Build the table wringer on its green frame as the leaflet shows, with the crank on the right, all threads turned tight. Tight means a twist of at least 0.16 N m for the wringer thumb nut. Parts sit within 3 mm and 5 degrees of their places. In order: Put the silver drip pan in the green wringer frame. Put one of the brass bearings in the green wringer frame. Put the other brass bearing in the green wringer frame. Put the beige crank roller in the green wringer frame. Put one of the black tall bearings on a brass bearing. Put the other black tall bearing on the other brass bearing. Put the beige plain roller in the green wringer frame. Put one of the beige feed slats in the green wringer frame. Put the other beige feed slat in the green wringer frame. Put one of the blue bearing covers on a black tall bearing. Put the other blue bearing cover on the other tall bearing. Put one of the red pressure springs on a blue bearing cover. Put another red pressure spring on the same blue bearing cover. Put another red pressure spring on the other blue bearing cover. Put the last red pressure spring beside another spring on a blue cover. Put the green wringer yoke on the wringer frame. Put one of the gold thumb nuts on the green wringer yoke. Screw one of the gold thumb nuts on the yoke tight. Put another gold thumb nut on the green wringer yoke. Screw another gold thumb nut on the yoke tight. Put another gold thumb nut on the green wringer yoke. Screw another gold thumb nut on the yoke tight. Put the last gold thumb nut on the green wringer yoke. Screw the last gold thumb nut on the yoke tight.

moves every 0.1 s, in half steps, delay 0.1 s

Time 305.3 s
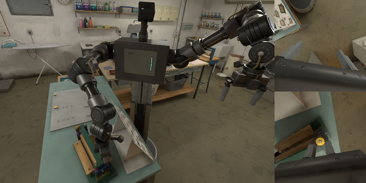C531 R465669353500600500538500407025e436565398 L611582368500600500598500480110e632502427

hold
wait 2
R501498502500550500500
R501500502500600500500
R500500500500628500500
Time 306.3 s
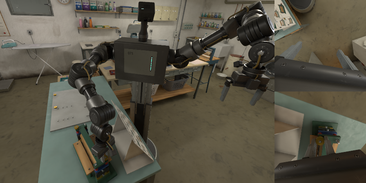C531 R465669354500600500436500424025e433572399 L611581368500600500598500481110e632502427

R499500498500630500500e497520503
R499500498500632500500e502506499
R499500498500632500500e502500499
R499500498500630500500e502498499
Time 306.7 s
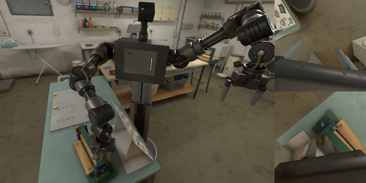C531 R465669354500600500400500502025e432576399 L611581368500600500598500481110e632502427

R499500498500630500500e502500499
R498500499500630500500e500500500
R498500499500632500500e500500500
R498500499500632500500e500500500
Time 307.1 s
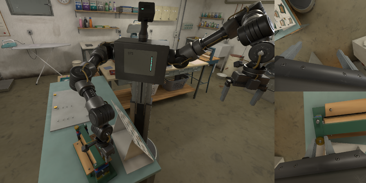C531 R465669354500600500438500579025e432576399 L611581368500600500598500481110e632502427

R498500499500632500500e500502500
R496500499500630500500e498500501
R496500499500628500500e498496501
R496500501500612500500
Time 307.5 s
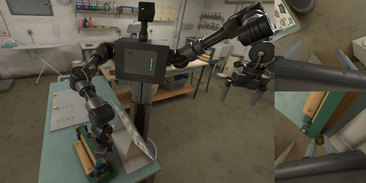C531 R465669353500600500512500599025e433577399 L611582368500600500598500481110e632502427

R496500501500598500500e496500501
R496500501500586500500
R496498501500578500500e499498498
R498500501500552500500
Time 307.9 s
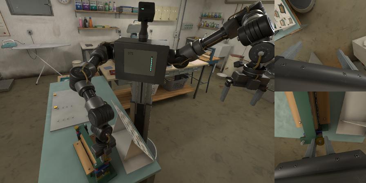C531 R465669353500600500572500569025e432577399 L611581368500600500598500481110e632502427

R500500500500524500500
hold
hold
hold
R499498498500518500500
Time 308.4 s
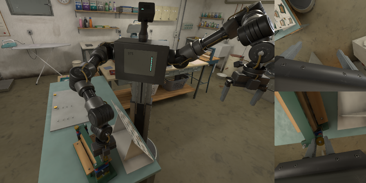C531 R465669354500600500586500551024e432577399 L611581368500600500598500481110e631502427

R499498498500534500500e502496499
R499500498500546500500
R498500501500544500500e501496498
R498500501500532500500
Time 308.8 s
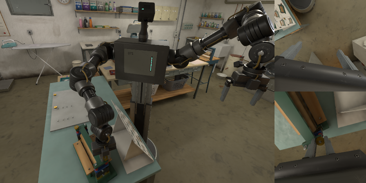C531 R465669353500600500593500536025e432577399 L611581368500600500598500481110e632502427

hold
hold
hold
R498500501500502500510
R498500501500502500509
